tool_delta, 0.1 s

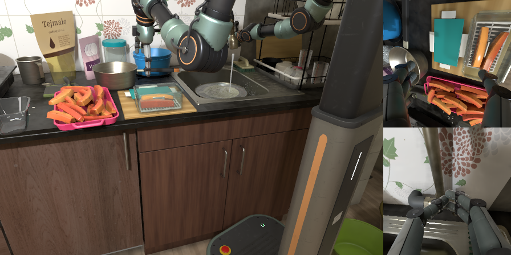R 194 278 1580, -41 35 84, 90 0 43, 0, tips 0 -5 145, 12 5 146, -12 3 145. L -166 250 1008, -13 93 35, 32 37 -87, 119, tips 0 69 146, 12 -67 147, -12 -67 147. Base. Camera 1238, 1 46 89, 100 -3 0

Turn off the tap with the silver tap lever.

R483501506500497500501t500502499i500498499m500500500 L489478535482500501500t500500500i500500500m500500500 B500500500
